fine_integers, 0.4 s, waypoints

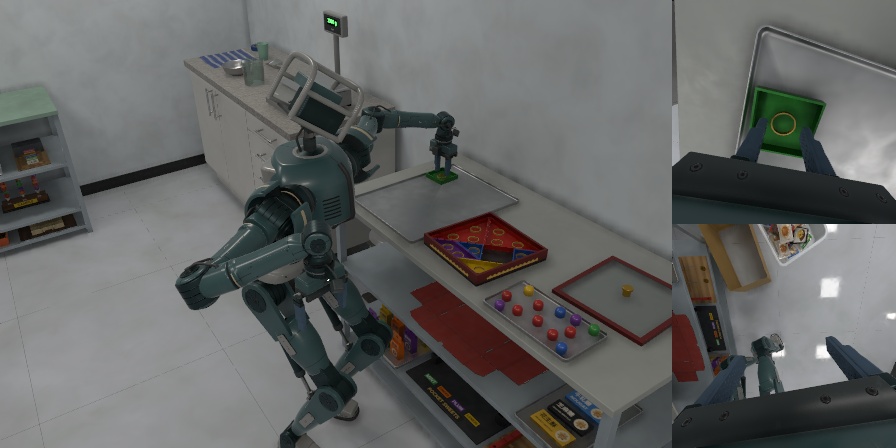R 298 -405 216, 0 -1 -100, -32 -95 1, 110. L 156 748 38, 0 0 -100, 90 -44 0, 45. Base. Camera 900 -1314 1118, -44 73 -52, 87 49 -5
29799,-40490,21649,30929,-5099,-14,11000,15616,74848,3779,26689,16548,62,4510,0,0,0

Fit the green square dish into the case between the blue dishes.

29793,-40497,21649,30929,-5100,-12,11000,15542,74874,2024,26758,16590,12,4510,6,-2,2
